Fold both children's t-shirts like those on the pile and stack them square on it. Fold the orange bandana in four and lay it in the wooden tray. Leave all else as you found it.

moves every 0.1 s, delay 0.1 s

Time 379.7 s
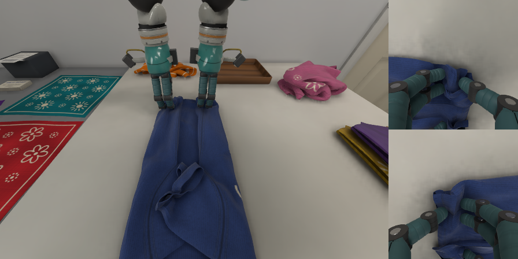C545 R509558336493600496499496400012t500486642i512516644m488514644e562477286 L484557333507600496501504600014t500514642i512483645m488483645e431469288 E500545

R501501499t500506499i500493499m500494499 L499501499t500493498i500507499m500508498
R500501499
R500502499t500506498i500493498m500494498 Lt500494499i500506499m500506499
R500502498t500505499i500495499m500495499
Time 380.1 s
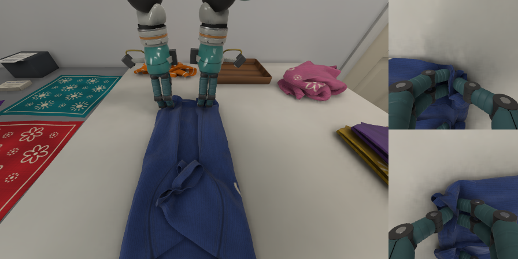C545 R509558335493600496499496400002t500491641i512511644m488510644e562477286 L484557333507600497501503600003t500508641i512489644m488489644e430469288 E500545

Rt500507498i500494498m500494498 L500502499t500493497i500507498m500507498
Ri500494498m500493498 Lt500492497i500508498m500508498
R500502498t500508497i500493498m500492498 L500502499m500508497
L500502499t500491496
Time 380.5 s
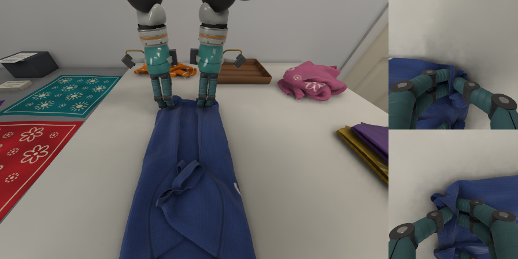C545 R509558335493600496499496400001t500492642i512510644m488509644e563477286 L484557333507600497501503600002t500508642i512489645m488490645e430469288 E500545

R500503498t500509496i500492497 Li500508497m500508497
R500503498i500492497m500492497 L500503498t500490496
hold
R501503498
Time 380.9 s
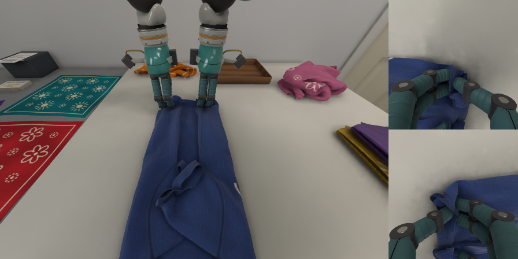C545 R509558334493600496499496400000t500492642i512509644m488509645e563477286 L484557333507600497501503600001t500508642i512490645m488490645e430469288 E500545

Li500508497m500509497
R500503498
hold
hold
hold
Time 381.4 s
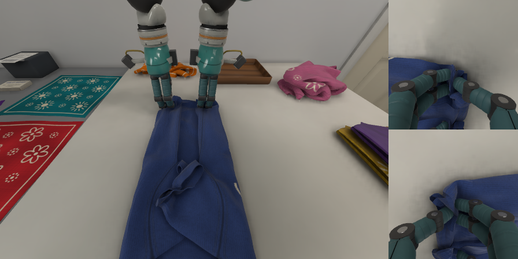C545 R508558334493600496499496400000t500491642i512509644m488509645e563477286 L484557333507600497501503600001t500508643i512490645m488490645e430469288 E500545

R501502499 L500502499i500509497
R501499498 L500499498
R501496498 L500496498
R500492498 L500492498t500489495
R500488497m500492497 L500488499m500509496
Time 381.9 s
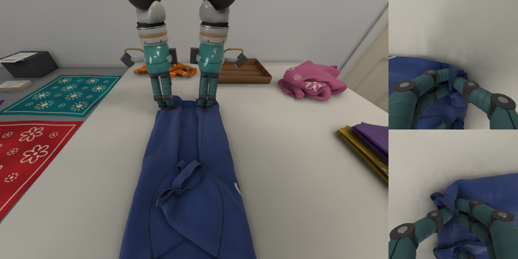C545 R509556333493600496499496400000t500492642i512509644m488509645e564476286 L484556332507600496501504600001t500508643i512490645m488490645e429468288 E500545

R500487497 L500488499
R500489497 L500489498
R500491498 L500491498
R500493498 L500493499
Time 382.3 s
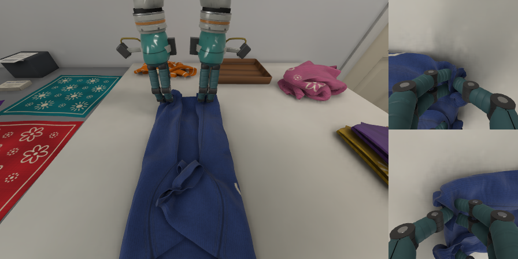C545 R509551332493600496499496400000t500492642i512509644m488508645e566472287 L484551331507600497501503600000t500508643i512491645m488490645e428464288 E500545

R500496498 L500496499
hold
hold
hold
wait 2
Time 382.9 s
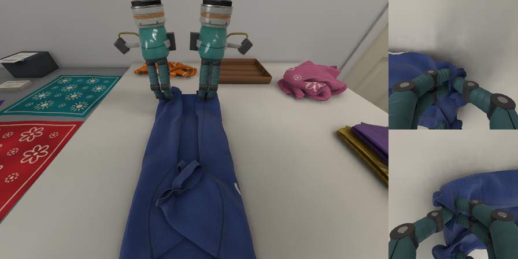C545 R509549331493600496499496400000t500492642i512509644m488508645e567471287 L484549331507600497501503600000t500508643i512491645m488490645e427463287 E500545

L500502499
hold
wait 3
R500495498503500500500 L500495498503500500500
R500489495506500500500 L500490495506500500500
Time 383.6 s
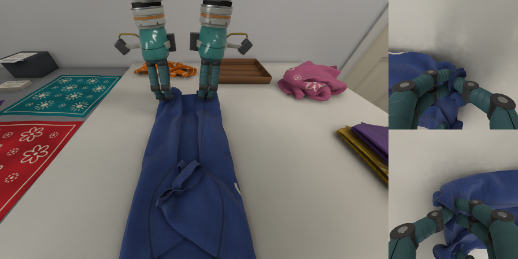C545 R509549331493600496499496400000t500492642i512509644m488508645e568470287 L484549330507600497501503600000t500508643i512491645m488490645e426462287 E500545

R501485493508500500500 L500486492507500500500
R501485491508500500500 L500485489508500500500
R501485489510501500500 L500485488510499500500
R501485487511501500500 L500485487511499500500
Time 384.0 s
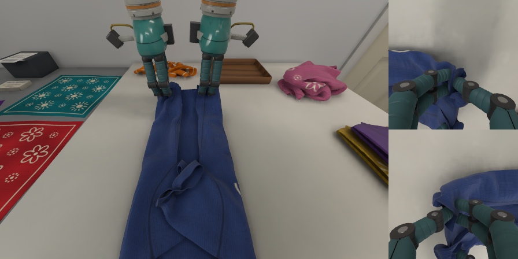C545 R509543329493599509499509400000t500492642i512509644m488508645e575463286 L484543327507599510500490600000t500508643i512491645m488490645e420453285 E500545

R501486485511500499500 L500486485511500501500
R501487485511500499500e509481497 L500487484511500501500e494478494
R501490486510501500500 L500490484510500500500
R501492487509501500500 L500492486508500500500
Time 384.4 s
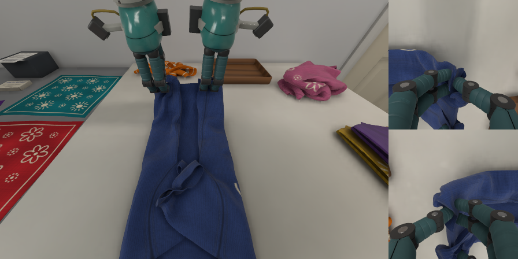C545 R509537323494597524499524403000t500492642i512509644m488508645e579457285 L484537322506597525500475597000t500508643i512491645m488490645e418446284 E500545

R500494488508500499500 L499495488507499501500
R500496490506500499500t500510496 L499496490506499501500
R501498494504500499500 L500498494
Ri500492497m500492497 L500500498501500500500
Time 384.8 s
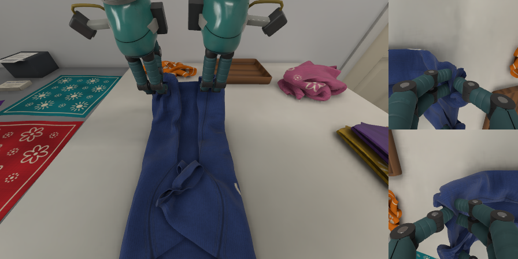C545 R509534318495593536498536407000t500492643i512509644m488508645e581454284 L483534317506593537499463593000t500508643i512491645m488490645e416443282 E500545

R500500500500500500500
Rm500491496
Ri500491497
Rt500510495
L500499501
hold
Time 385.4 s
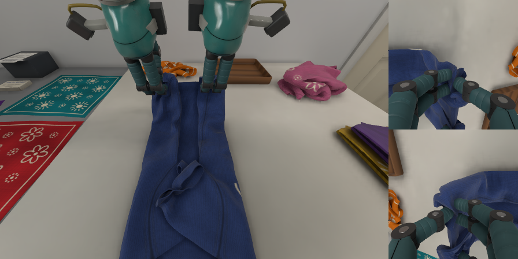C545 R509534318495593538498538407000t500492643i512508645m488508645e581454284 L483534316506593538499462593000t500508643i512491645m488490645e416443282 E500545

hold
hold
B499500500
B491500500
B478500500
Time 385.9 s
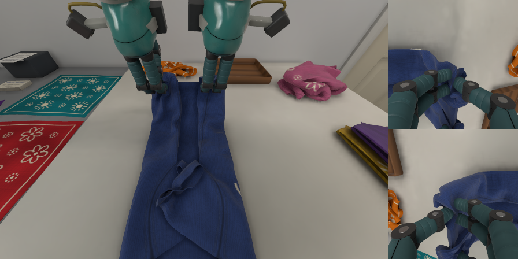C545 R509534318495593537499537407000t500492643i512508645m488508645e581454284 L483534316506593537499463593000t500508643i512491645m488490645e416442282 E500545

B465500500
Rm500490496 B454500500
B445500500
B440500500
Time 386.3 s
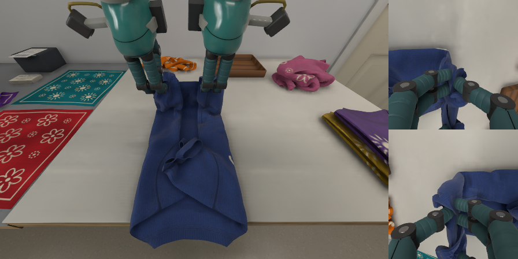C545 R509534318495593537499537407000t500492643i512508645m488508645e581454284 L483534316506593537499463593000t500508643i512491645m488490645e416442282 E500545

Rt500511495 B440500500
B444500500
B451500500
B460500500
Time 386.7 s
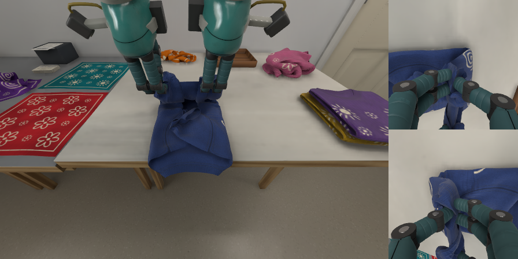C545 R509534318495592538499538407000t500492643i512508645m488508645e581454285 L483534316506592538499462593000t500508643i512491645m488490645e416443283 E500545

Ri500491496 B472500501
B486500501
hold
hold
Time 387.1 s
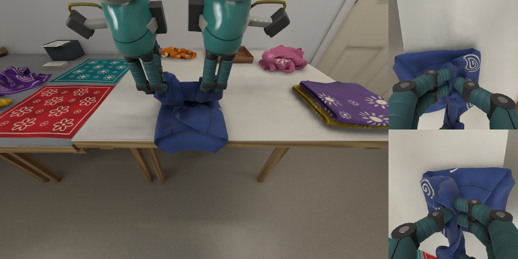C545 R509534318495592538499538407000t500492643i512508645m488508645e581454285 L483534316506592538499462593000t500508643i512491645m488490645e416443283 E500545

hold
hold
hold
hold
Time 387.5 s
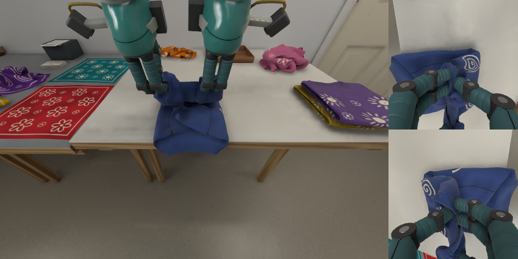C545 R509534318495592538499538407000t500492643i512508645m488508645e581454284 L483534316506593538499462593000t500508643i512491645m488490645e416442282 E500545

hold
hold
hold
R500500499501500500500 L500500499501500500500
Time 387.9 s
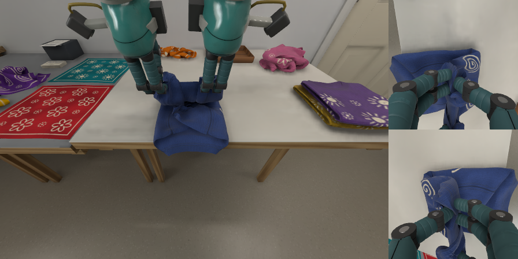C545 R509534318495593538499537407000t500492643i512508645m488508645e581454284 L483534316506593537499463593000t500508643i512491645m488490645e416442282 E500545

R501503495505500499500 L500503494505500501500
R501508489509501498500 L500509488509500502500
R501515485513501498500 L500515485513500503500
R501520485515501498500 L500519484515499503500
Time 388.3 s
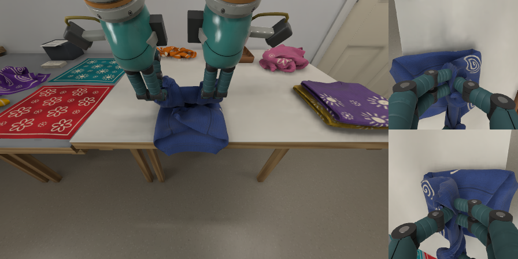C545 R510536315497588547499547412000t500492643i512508645m488508645e580455284 L483537313504588546500454589000t500508643i512491645m488490645e417444283 E500545

R500524486516501498500 L500523484516499503500e519528510
R499526488517501499500 L501525486517500502500e521532509
R499525491515501499500 L501523490515500501500m500509497e519533507
R500520494511500499500 L501519493511500501500
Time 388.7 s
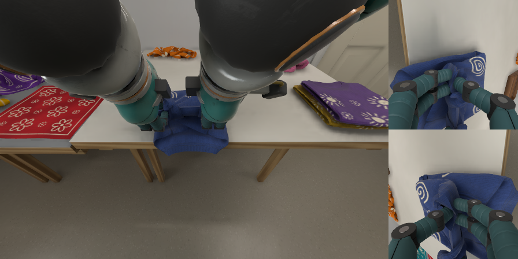C545 R510547309500575567499567425000t500492643i512508645m488508645e574466286 L483546307501575566501434575000t500508643i512491645m488491645e424456287 E500545

R500512497506500500500 L500512496506500500500
R500504499 Li500508497
hold
Lt500488495
hold
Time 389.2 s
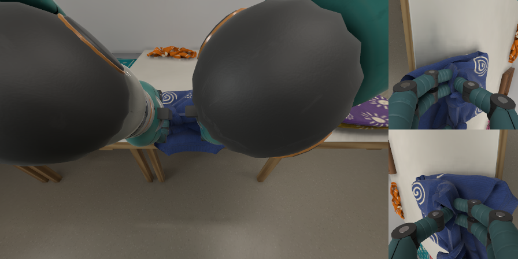C545 R510551308501569572499572431000t500492643i512508645m488508645e570473286 L483550306501569572500428569000t500508643i512492645m488491645e428464288 E500545

R500502500 L500502500
R500504500 L500504500i500509496m500510496
R500507500 L500507500t500488494
R500509500e496503500 L500509500
R500509500 L500509500
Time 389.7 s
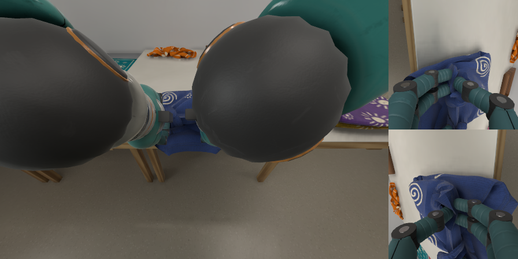C545 R510553309501569572499572431000t500492643i512508645m488508645e570474286 L484552306501569572500428569000t500508644i512491645m488491645e428465288 E500545

R500507500 L499508500
R500505500 L499505500
hold
hold
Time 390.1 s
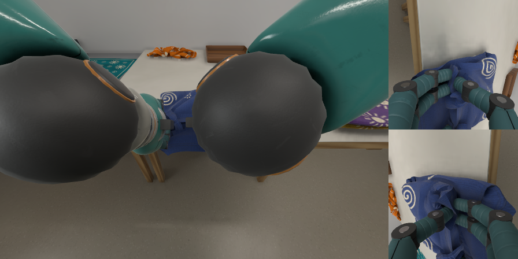C545 R509556308501569572499572431000t500492643i512508645m488508645e569476286 L484555306501569572500428569000t500508644i512491645m488491645e429468288 E500545

R500502500
R500504500
hold
hold
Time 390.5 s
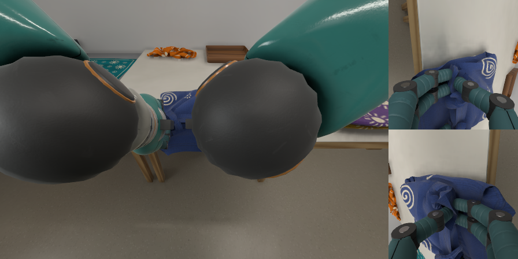C545 R509556308501569572499572431000t500492643i512507645m488507645e569476286 L484555306501569572500428569000t500508644i512491645m488491645e429468288 E500545

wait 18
R500502498 L500501498
R500502496 L500502496
R500502493 L500502494
R501502491 L500501492
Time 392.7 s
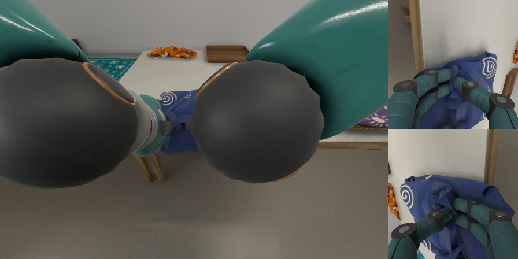C545 R509556308501569572499572431000t500492643i512507645m488507645e569477286 L484555305501569572500428569000t500508644i512491645m488491645e429469288 E500545

R501502491 L500501492e504500500
R500502493 L500501494
hold
R500502498
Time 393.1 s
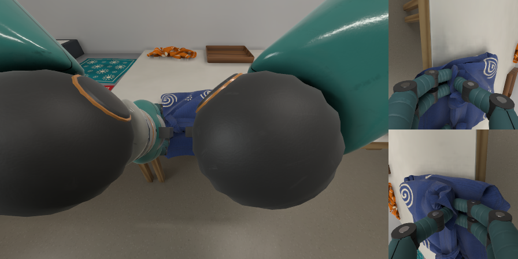C545 R509557305501569572499572431000t500492643i512507645m488508645e568478286 L484555303501569572500428569000t500508644i512491645m488491645e430469288 E500545

hold
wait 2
R500499499t500510496i500493497m500492497 L500499500t500489495i500508497m500509497
R500497499t500503499i500499499m500498499 L499497500t500497498i500502499m500503499
R501496499t500496501i500504501m500504501 L500496499t500504501i500497501m500498501
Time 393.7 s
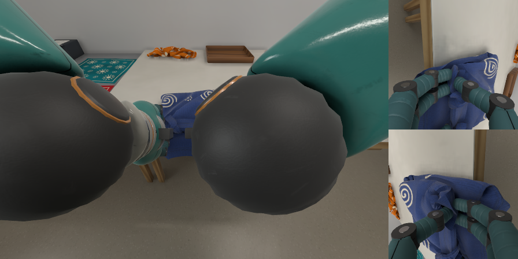C545 R509556304501569572499572431000t500492644i512508645m488508645e568477286 L484555302501569572500428569000t500508644i512491645m488491646e430469288 E500545

R500496499t500492501i500507501m500507501 L500496499t500508501i500494501m500494501
R500497500t500490502i500509501m500509501 L500496500t500510501i500492501m500492501
R500497500i500506501m500506501 L500497500t500507501i500494501
R500497500t500494501i500506501m500506501 L500498500t500505500i500494500m500495500
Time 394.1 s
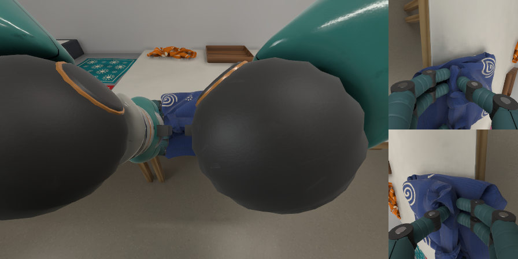C545 R509555304501569572499572431011t500485645i512514646m488513646e569477286 L483553302501569572500428569012t500515645i512487646m488486647e429468288 E500545

R500498499t500496500i500504500m500504500 L500498500t500504500i500495500m500496500
R500499499t500496500i500505500m500505500 Lt500504500i500495500m500495500
R500499499 L500499499t500504500i500496500
R500499498499500500500t500498500i500503500m500503500 L500500498
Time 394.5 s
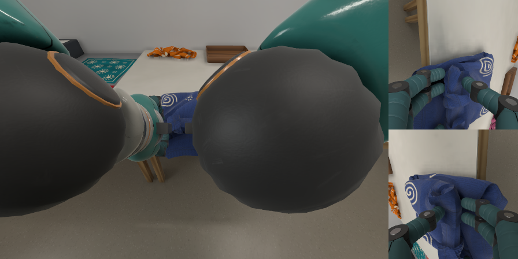C545 R509554304501569572499572431023t500479646i512519647m488519647e569476286 L483552302501569572500428569024t500521645i512480646m488480647e429467288 E500545

R500500497 L500500497499500500500
R500500495498500500500t500499500 L500501495498500500500
R501501493497500500500 L500500493497500500500
R501501491 L500501491497500500500
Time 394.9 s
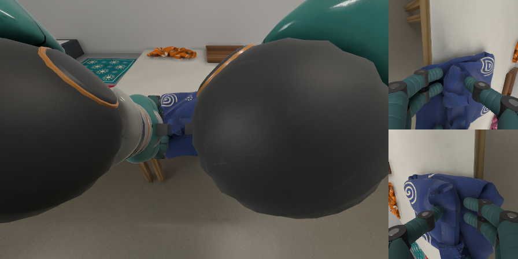C545 R509554302501571571499571429028t500477646i512522647m488522647e569476286 L483552301501570571500429570028t500523645i512478646m488478647e429467288 E500545

R501501490498500500500 L500501490498500500500
R500501489497500500500e497499501 L500501490498500500500
R501501489t500498500i500502500m500502500 L500501490498500500500t500502500i500498500m500498500
R502501489500500500500 L499502489500500500500e506503501
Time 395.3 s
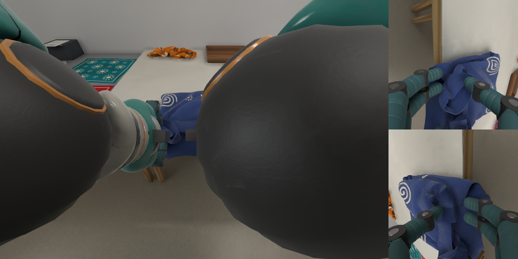C545 R510554297500573568499568427028t500477646i512522647m488522647e569476286 L483552296501573568501432573029t500523645i512478646m488478647e429468288 E500545

R502502490502500500500t500496500i500503500m500504500 L499502489502500500500t500504500i500496500m500496500
R503502490504500499500i500503500e491505500 L500502489504500501500
R505502489505500500500t500497500i500503500m500503500e489503500 L499503489505500501500t500504500i500496500m500496500
R506503489505500500500t500497500i500503500m500503500e489502500 L499503489505500500500t500502500
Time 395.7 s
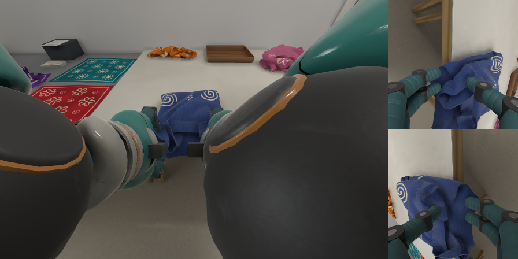C545 R511554293501571570500570429035t500473646i512525647m488525647e567478286 L483553292501571570501430571035t500527645i512475647m488475647e432470288 E500545

R507503488505500500500t500497500i500504500m500503500e489503500 L500503489505500500500t500503500i500496500m500496500
R507502488505500500500t500497500m500503500e491506499 L499504488504500500500
R507503489504500500500e490505499 L499504488504500500500t500502500
R505502493e492501500 L500502493503500500500
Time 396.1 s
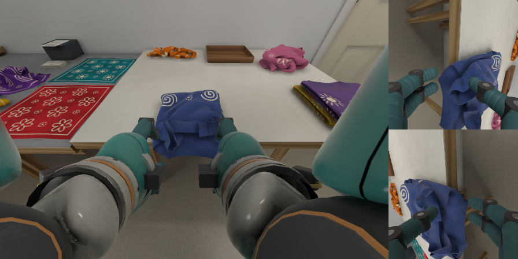C545 R514555288500565576499576435042t500470646i512529647m488529647e562480286 L482554287501566575501425566042t500530645i512471647m488471647e436477287 E500545

hold
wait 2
L500500500
Rt500497500i500503500m500503500 Lt500503500i500497500m500497500
R500498500499500500500 L500498499499500500500
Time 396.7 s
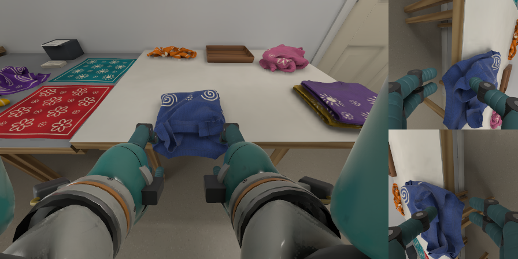C545 R515556286500564577499577436044t500469646i512530647m488530647e561480286 L482555285501564577501423564044t500531645i512470647m488470647e438479287 E500545

R500496499498500500500t500497500i500503500m500503500 L500496499498500500500t500504500i500496500m500496500
R500495498498500500500t500495500i500505500m500505500 L500496499497500500500t500505500i500496500m500496500
R500496498497500500500t500497500i500503500m500504500 L500496499497500500500i500496500m500496500
R499496499497500500500t500494500i500506500m500506500 L501496499497500500500t500506500i500494500m500494500
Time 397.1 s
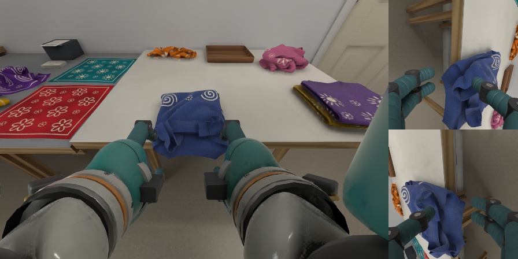C545 R515554286501566575499575434050t500466646i512533647m488533647e561478286 L482554285501566575501425566052t500535645i512466647m488466647e437477287 E500545

R499497499497500500500t500497500i500503500m500503500 L501497499497500500500t500504500i500496500m500496500
R500497500498500500500t500494500i500507500m500506500 L501498500497500500500t500506500i500494500m500494500
R500498500498500500500t500497500i500504500m500504500 L501498500497500500500t500504500i500496500
Rt500493500i500507500m500507500 L501498500t500506500i500494500m500494500
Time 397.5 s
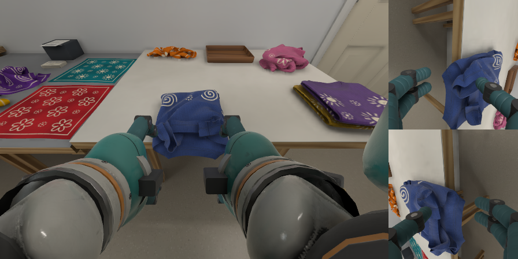C545 R515553285500569573499573431060t500461646i512538647m488538647e563476286 L483552284501569572501428569062t500540645i512461647m488461647e435475288 E500545

Rt500496500i500503500m500504500 L501498500498500500500t500503500i500496500
Rt500493500i500507500m500507500 L501499500497500500500t500506500i500493500m500493500
Rt500496500i500504500m500504500 L501499500497500500500t500503500i500496500m500496500
Rt500493500i500508500m500507500 L501499501497500500500t500507500i500493500m500493500
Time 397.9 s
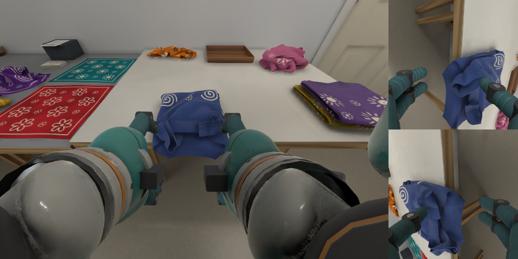C545 R515553285500570572499572430073t500455646i512544647m488544647e563476286 L483552284501572569501431572074t500546645i512455647m488455647e434473288 E500545

Rt500496500i500504500m500504500 L501500501t500504500i500496500m500497500
R499500502t500493500i500507500m500507500 L502501502499500500500t500507500i500493500m500494500
R498500505t500497500i500503500m500504500 L502501504t500503500i500497500m500497500
R498500508t500493500i500507500m500507500 L502501507t500507500i500494500m500493500
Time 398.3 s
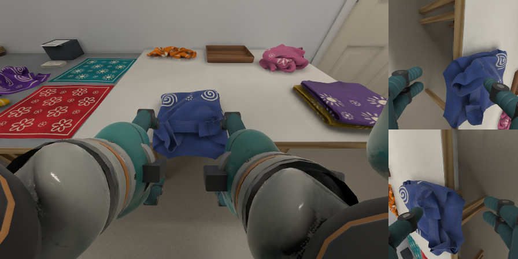C545 R514553286500570572499572430085t500448646i512551647m488550647e563476286 L484552284501574567501433574086t500552645i512449647m488450647e433472288 E500545

R498501509t500497500i500503500m500503500 L503501509t500502500i500498500m500497500
R497501510t500493499i500507499m500507499 L503502511t500507500i500493500m500493499
R497501512t500497499i500503499m500503499 L502502512t500502500i500497500m500497499e499495500
R497502513t500493500i500507500m500507500 L502502512t500507500i500492500m500493500e500494500
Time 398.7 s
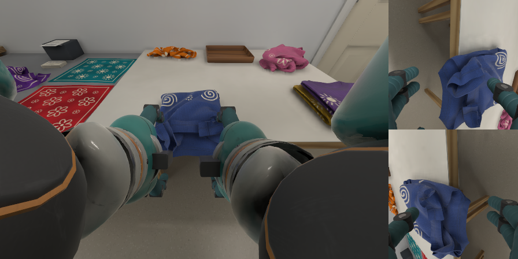C545 R513553290500570572499572430099t500441646i512557647m488557647e564474287 L485552289501574567501433574099t500558646i512443647m488443647e432471288 E500545

R498503512t500498500i500502500m500502500 L502503512t500502500i500498500m500498500e499496500
R498503511t500493500i500507500m500507500 L502504511t500508500i500493500m500493500
R499503510 L501504510
R499504509 L500505509
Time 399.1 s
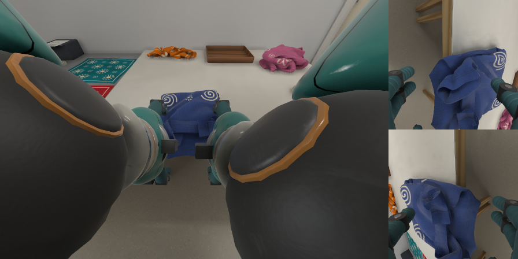C545 R512554296500570572499572430111t500435645i512563647m488563647e565473287 L486554294501574567501433574111t500565646i512437647m488437647e432470288 E500545

R500506509 L500507509
R500509509e499501500 L500509508
R500511508 L500510508
R500512508 L500512507
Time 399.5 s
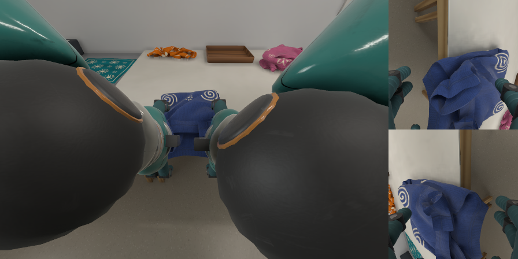C545 R512557299501570572499572430116t500432645i512566647m488566647e566474286 L486557297500574567501433574117t500568645i512434647m488434647e431471288 E500545

R500512507 L499513507
R500508504 L500508504
hold
R500500500
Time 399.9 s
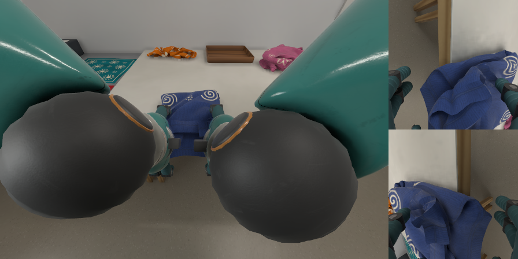C545 R512562302500570572499572430116t500432645i512566647m488566647e566476286 L486561300501574567501433574117t500568645i512434647m488434647e431474287 E500545

hold
Rt500501500 L500501500t500499500
R501502498 L499502498
R502504496t500501500i500499500m500499500 L498503496t500498500i500499500
R502504495 L499504494t500499500i500501500m500501500e503502500
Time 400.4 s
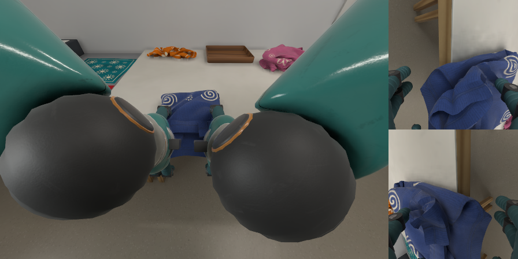C545 R512562302500570572499572430116t500433645i512566647m488566647e566476286 L486562300501574567501433574116t500567645i512434647m488434647e431474287 E500545

R501503495t500501500m500501500 L499503494t500498500i500503500m500502500
R500502494t500505502i500497501m500497501 L500502494t500496501i500503501m500503501
R500501493t500503500i500498500m500497500 L500502493t500498500i500502500m500502500
R500501493t500504501i500496501m500496501 L500501493t500498500m500502500
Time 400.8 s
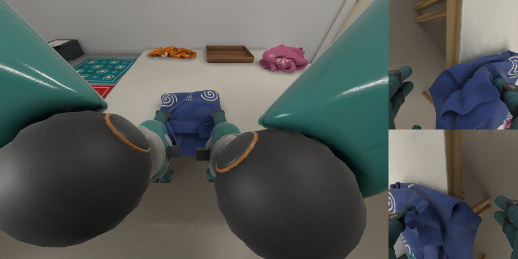C545 R513563299500570572499572430114t500435646i512565647m488566647e566478286 L486563297501574567501433574112t500565646i512436647m488436647e432475287 E500545

R500501493t500501499i500498499m500499499 L500500493t500493501i500505501m500506501
R500501492t500501500i500499500m500499500 L500500492t500501500i500499500m500499500
R500501492t500506501i500495501m500495501e495502500 L500500492t500496501i500503501m500504501
R500501492t500499500i500499500m500499500 L500501492t500501499i500500499m500500499
